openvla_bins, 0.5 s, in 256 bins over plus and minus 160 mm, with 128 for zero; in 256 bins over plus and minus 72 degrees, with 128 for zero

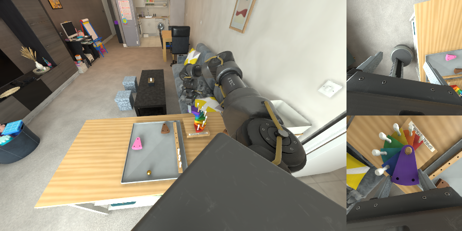R 142 -56 879, 15 75 64, -45 63 -63, 67. L -495 237 223, 0 71 71, 32 -67 67, 110. Base. Head -45 45. Camera 755, 0 -71 -71

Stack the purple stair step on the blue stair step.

128 128 129 128 128 128 187 128 128 128 128 128 128 255 128 128 128 128 128
